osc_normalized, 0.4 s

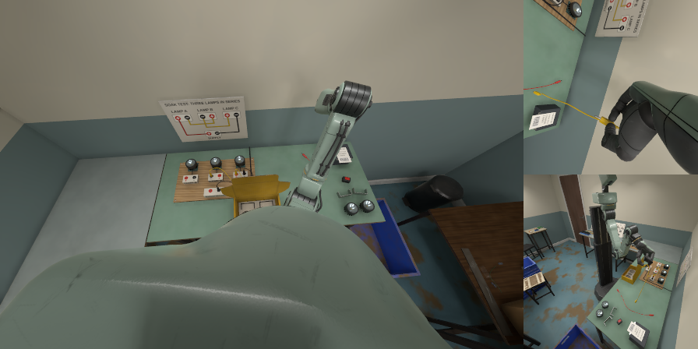R 690 -93 498, 60 -55 -58, 49 83 -28, 0, tips 22 42 129, 25 66 131, 9 54 75, -14 52 67. Base. Camera 94 20 950, 48 15 -86, 31 -95 0

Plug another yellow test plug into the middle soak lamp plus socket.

[-0.085, 0.471, 0.302, 0.067, -0.194, -0.096, 0.99, 0.000, 0.000, 0.000, 0.000, 0.000, 0.000, 0.000, 0.000, 0.000, 0.000, 0.000, 0.000, 0.000, 0.000, 0.000]
